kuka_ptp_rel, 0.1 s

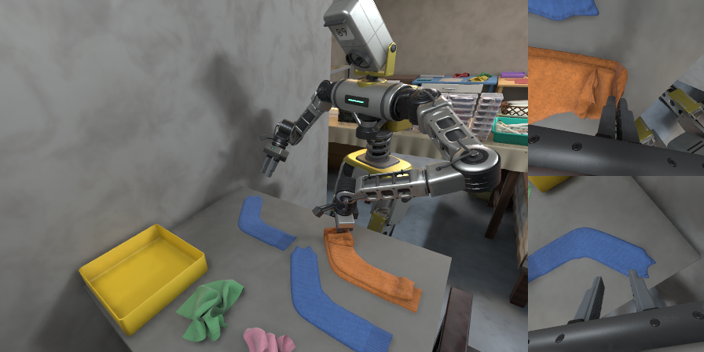R joints 18 36 -32 131 21 -93 42, 423 -176 145, 57 5 -82, 9 -100 0, 36. L joints 65 58 -93 109 90 -65 15, 339 191 53, -19 -30 -93, -49 -80 36, 4. Torso joints 447. Base. Camera 850 722 637, -37 -81 -45, -89 46 -8

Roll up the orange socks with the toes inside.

L: PTP_REL {A1 -0.91, A2 0.32, A3 1.09, A4 -3.26, A5 4.77, A6 -0.53, A7 -5.35}
L: GRIP(5.4)
